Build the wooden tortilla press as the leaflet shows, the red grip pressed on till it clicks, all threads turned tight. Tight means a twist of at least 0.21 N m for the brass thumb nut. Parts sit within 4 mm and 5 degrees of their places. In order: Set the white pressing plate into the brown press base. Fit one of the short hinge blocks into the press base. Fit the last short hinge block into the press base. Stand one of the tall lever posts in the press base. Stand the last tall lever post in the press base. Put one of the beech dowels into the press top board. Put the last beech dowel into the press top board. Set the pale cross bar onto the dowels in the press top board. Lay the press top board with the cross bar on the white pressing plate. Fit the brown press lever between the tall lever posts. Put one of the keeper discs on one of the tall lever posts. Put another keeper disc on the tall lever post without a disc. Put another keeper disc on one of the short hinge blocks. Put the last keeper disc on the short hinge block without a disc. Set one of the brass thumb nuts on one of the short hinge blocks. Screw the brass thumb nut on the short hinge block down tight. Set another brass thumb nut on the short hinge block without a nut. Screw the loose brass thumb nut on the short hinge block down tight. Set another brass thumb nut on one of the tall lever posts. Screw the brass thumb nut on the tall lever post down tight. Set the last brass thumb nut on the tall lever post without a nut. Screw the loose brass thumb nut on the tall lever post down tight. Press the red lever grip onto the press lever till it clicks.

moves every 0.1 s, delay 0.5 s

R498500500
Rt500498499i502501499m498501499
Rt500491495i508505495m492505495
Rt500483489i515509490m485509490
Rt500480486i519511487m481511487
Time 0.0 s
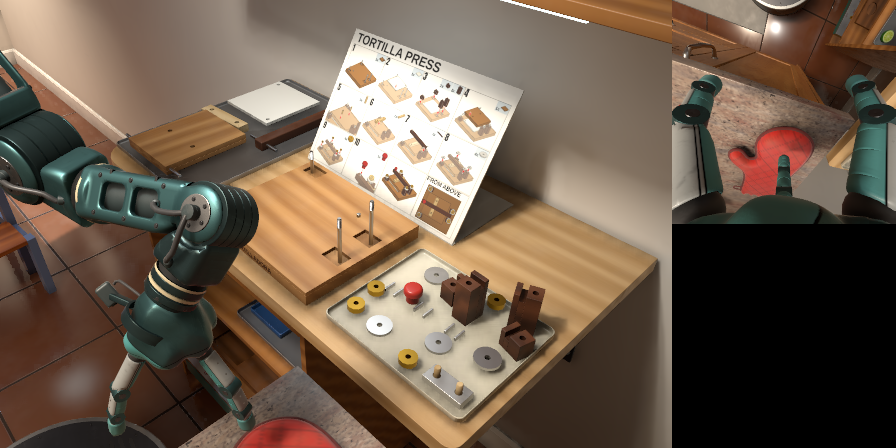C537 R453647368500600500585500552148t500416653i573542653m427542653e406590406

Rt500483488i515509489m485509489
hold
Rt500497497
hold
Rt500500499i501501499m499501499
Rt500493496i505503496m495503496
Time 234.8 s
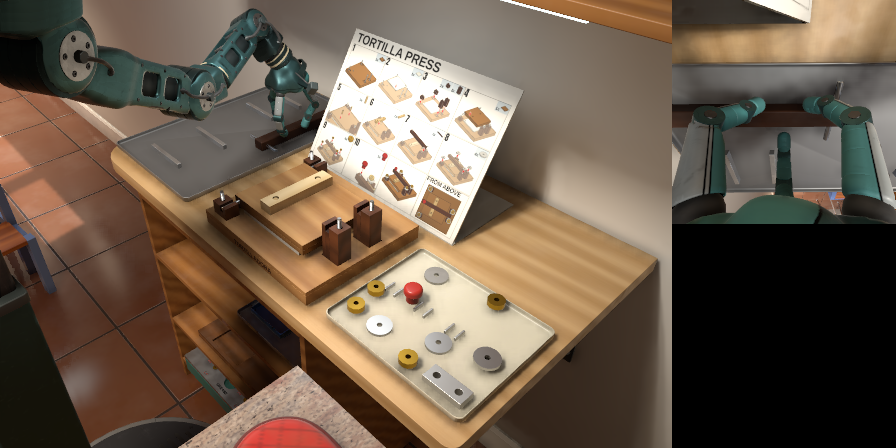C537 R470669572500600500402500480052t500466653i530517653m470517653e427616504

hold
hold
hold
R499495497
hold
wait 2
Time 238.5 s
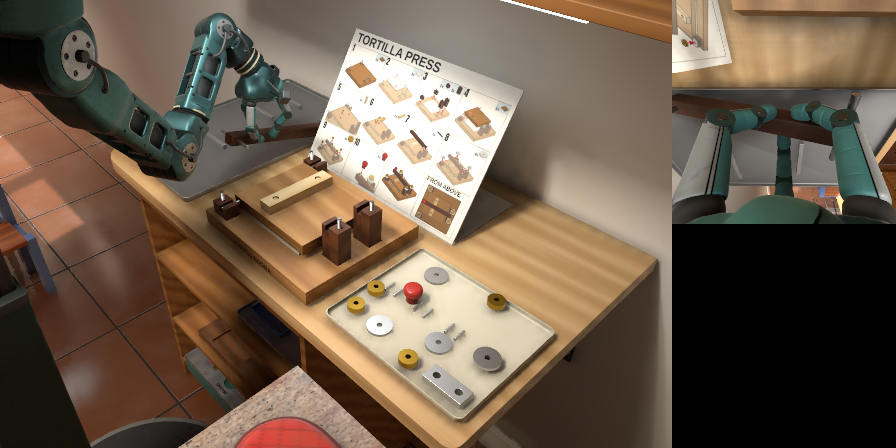C537 R457660545500600502402501480028t500481649i516509649m474515653e418638486

Ri491496496
Ri491496496
Ri491496495
R499496499i491496495
R499491499i491496495e506486508
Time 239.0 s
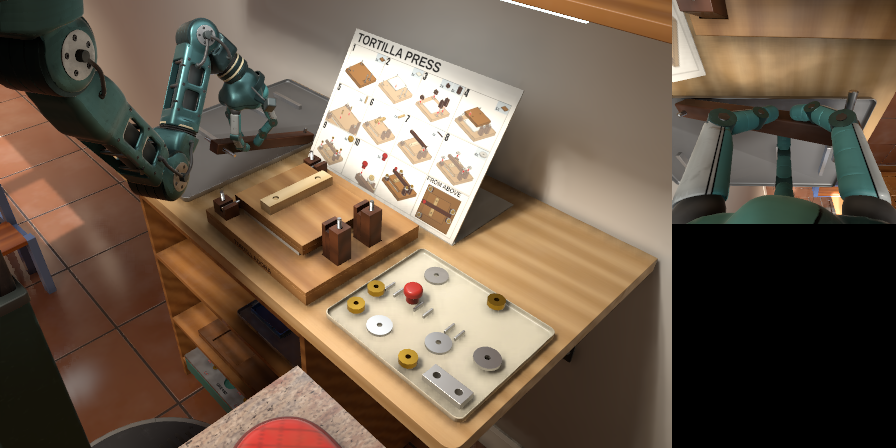C537 R451658534500600501402501480026t500484648i515509649m473516653e416643479

R499485498i491497495e506479507
R499480498i491497495e506474506
R499475498i491497495m522488490e507472508
R499473498i491497495m522488490e507470510
R499474498t500501500i490497495m522488490e507471509
R499476498t500501499i492495496m521488491e506472508
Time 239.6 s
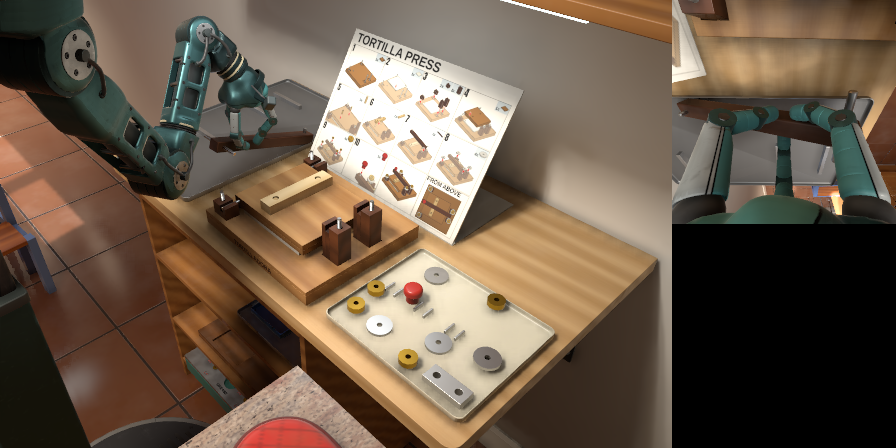C537 R451656534500600501402500480026t500484648i515508649m473516653e416642480

R499480499e506473506
R499480498i491495495e506473506
R498479498e506473507
R499477498e507472508
R499477499e507472508
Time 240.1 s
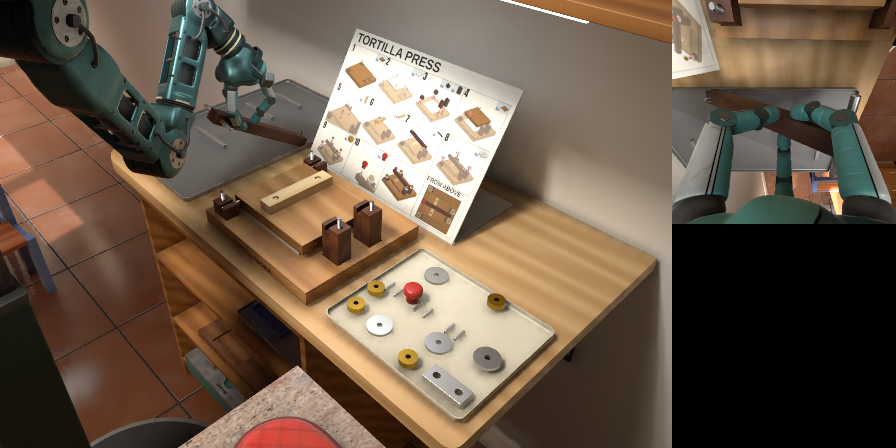C537 R451644534500600501402500480025t500485648i515509649m474515652e416631480

R499478499e507472508
R498479499i488493494e506473507
R498480498e506473507
R498479498m514492493e507473507
R499478498e507473507
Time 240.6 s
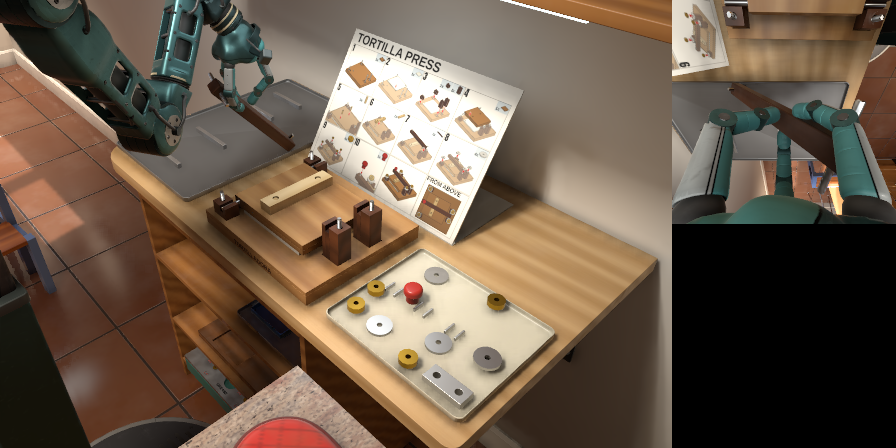C537 R451633534500600501402500480025t500486647i518510650m476514652e416619480

R499478499e507472508
R499480499e507473507
R499484499e506475505
R498490498e506480505
hold
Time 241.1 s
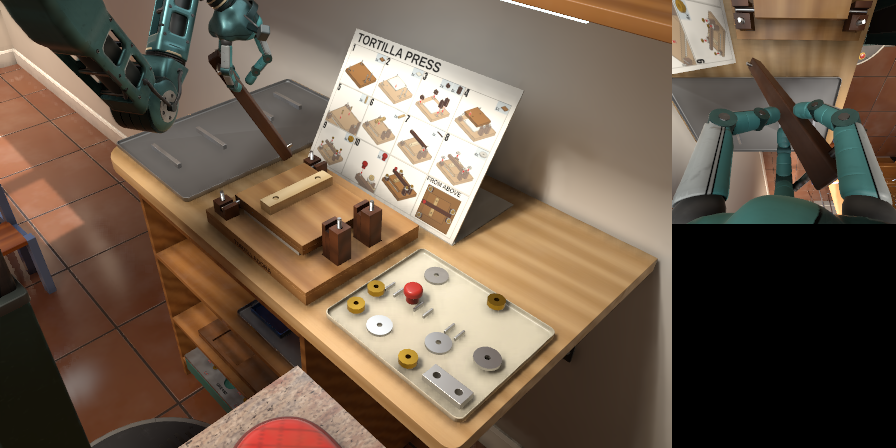C537 R451622534500600501402500480023t500486647i519511651m480512651e416608480

hold
R499499499
hold
hold
hold
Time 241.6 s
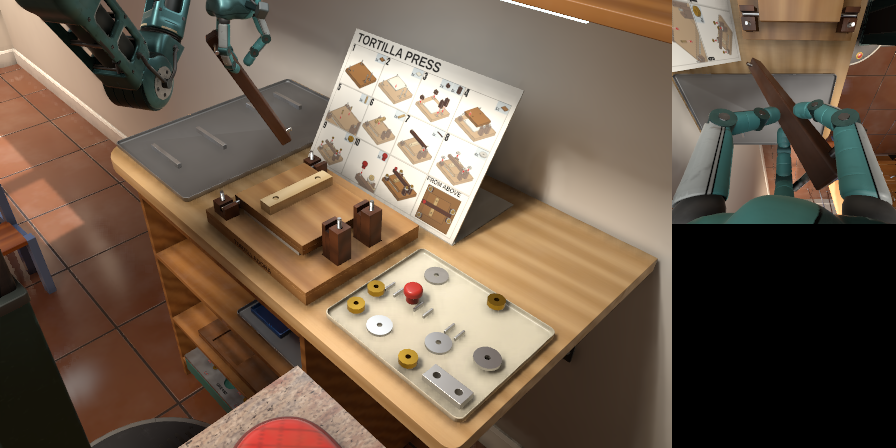C537 R452613534500600501402500480023t500486647i519511651m480512651e415599479

hold
hold
hold
hold
hold
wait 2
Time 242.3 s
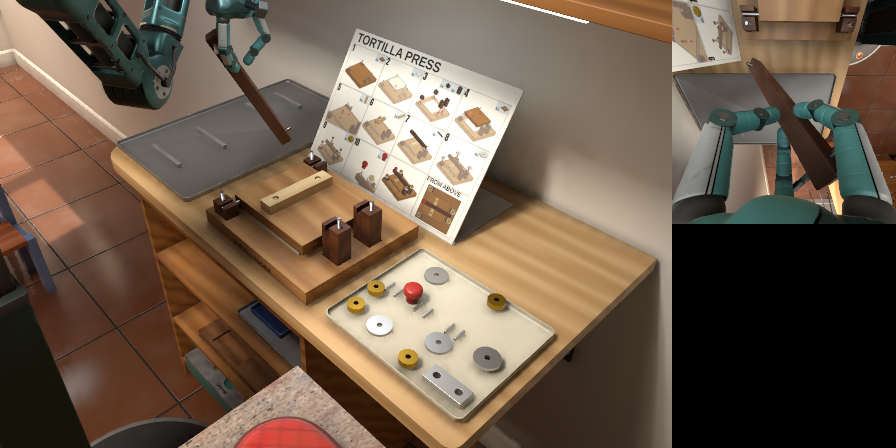C537 R451613534500600501402500480023t500486647i519511651m480512651e415599479

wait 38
R498502502500497499500
R497504506500493499500
R495505509501491498500
R495505509501491498500
R496505509501490498500
R497505509501490498500
R496505509501491498500
R496505509501491498500
R496505509501490498500
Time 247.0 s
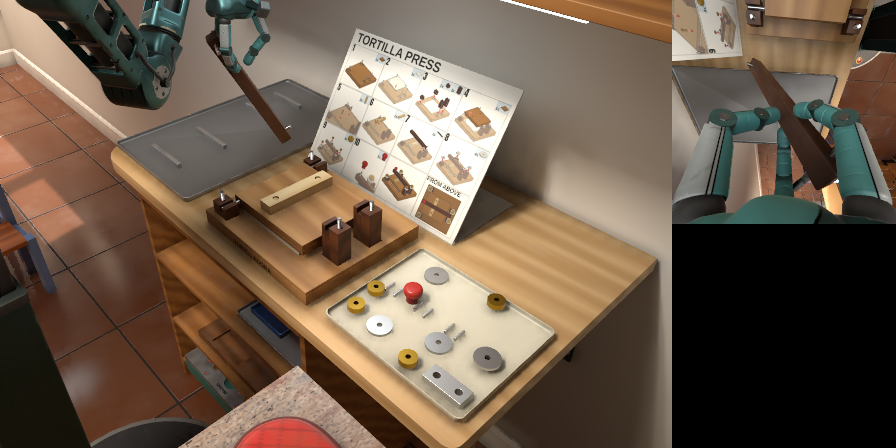C537 R451615537501600501404502473023t500486647i519511651m480512651e415599479

R496506509501491498500
R496507510501491497500
R497508511501491497500
R499511512502492496500
R500515514504494495500
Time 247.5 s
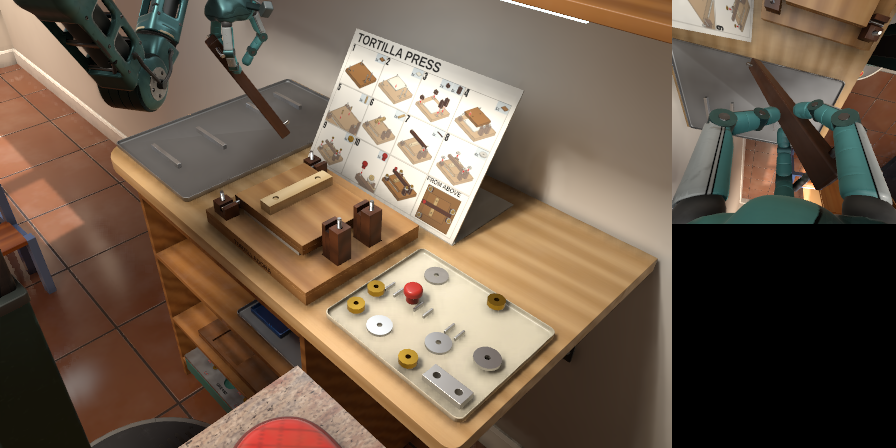C537 R450617542504600503410505457023t500486647i519511651m480512651e413599478

R501519515505496494500
R502520515506498493500
R500520510506500493500
R498519505506500494500
R494519498506500494500
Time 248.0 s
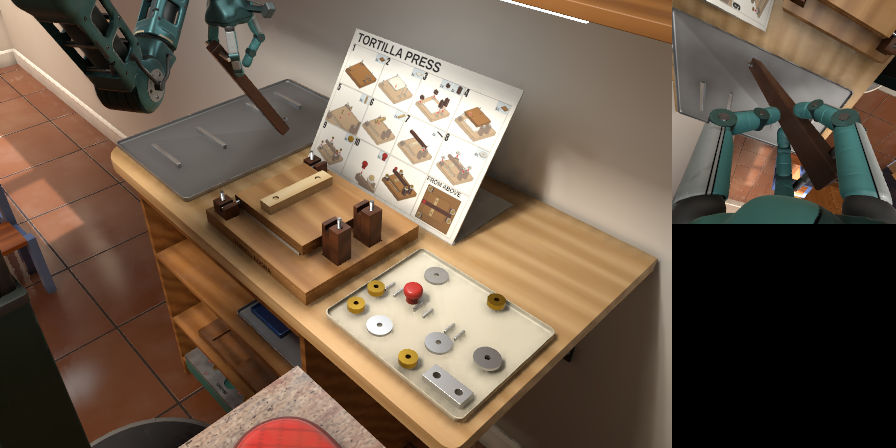C537 R449622549508600505418509443023t500486647i519511651m480512651e412600478

R491518493506500494500
R488517489506500494500
R486518487506500494500
R485519486505500493500
R485520487505500493500
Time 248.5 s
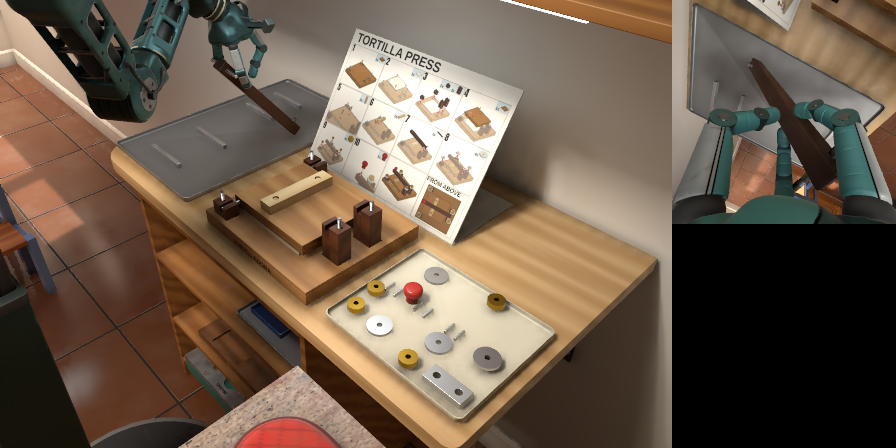C537 R450632556518597514422523442023t500486647i519511651m480512651e410602473

R485521487506500494500
R486522487506500494500
R487522488505500494500
R488522490505500494500
R489521491505500494500
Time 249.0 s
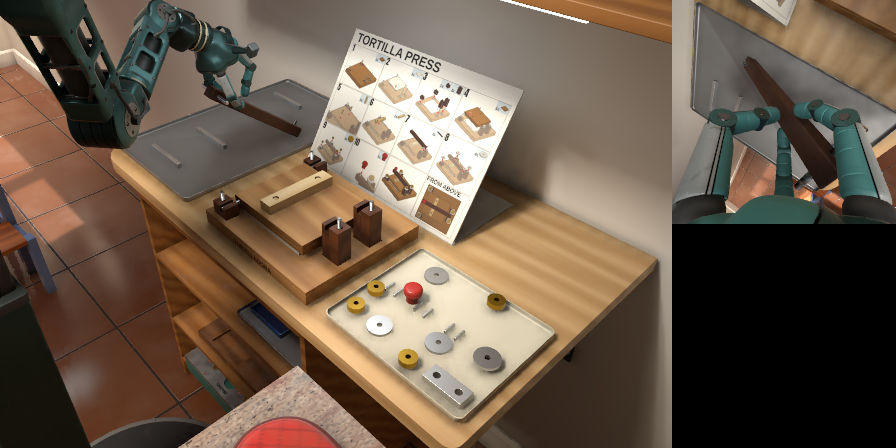C537 R445641552529593523425537445023t500486647i519511651m480512651e405608461

R490521492504500495500
R492520493504500496500
R493520494504500496500
R494518494504500496500
R494515495503500496500
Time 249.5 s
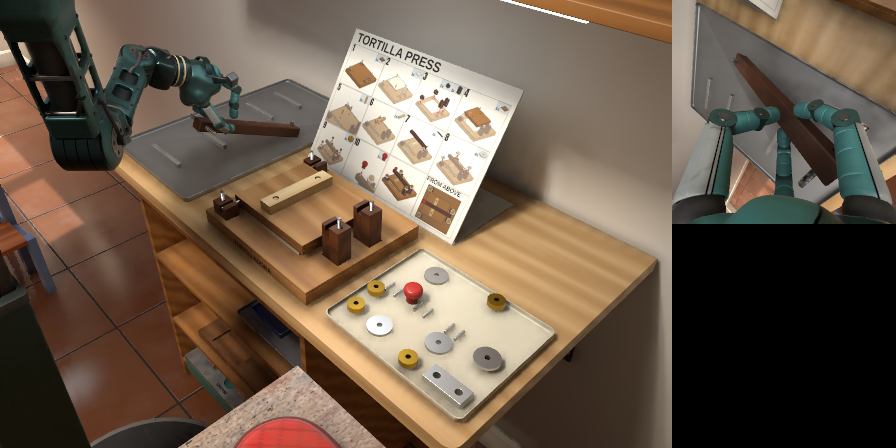C537 R439652546539586532430551449023t500486647i519511651m480512651e402610449

R495513496503500497500
R496511497502500497500
R497509497502500498500
R497508498502500498500
R497508498
